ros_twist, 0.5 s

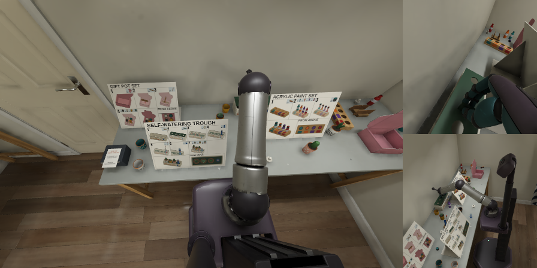R 719 -276 931, 33 -2 -94, -1 -100 2, 2, tips 15 38 124, 24 55 125, 6 55 125, -10 43 56, -22 42 51. Base. Camera 14 148 1589, 54 -4 -84, -6 -100 0

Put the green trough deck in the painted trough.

twist: {linear: {x: -0.001, y: -0.014, z: -0.008}, angular: {x: 0.00, y: 0.00, z: 0.00}}
gripper: {position: 0.000}
thumb: {thumb_x: 0.000, thumb_y: 0.000, thumb_z: 0.000}
index: {index_x: 0.000, index_y: 0.000, index_z: 0.000}
middle: {middle_x: 0.000, middle_y: 0.000, middle_z: 0.000}
ring: {ring_x: 0.000, ring_y: 0.000, ring_z: 0.000}
little: {little_x: 0.000, little_y: 0.000, little_z: 0.000}
cmd_vel: {linear: {x: 0.000, y: 0.000}, angular: {z: 0.000}}
